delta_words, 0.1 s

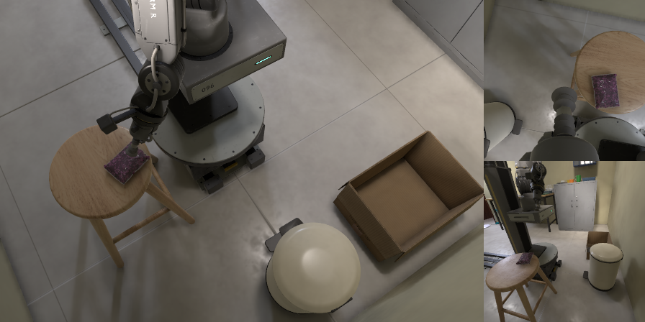R -227 718 315, -44 80 -41, -81 -16 57, 40. Camera 1472, 0 92 38, 100 0 0

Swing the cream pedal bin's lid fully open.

hold
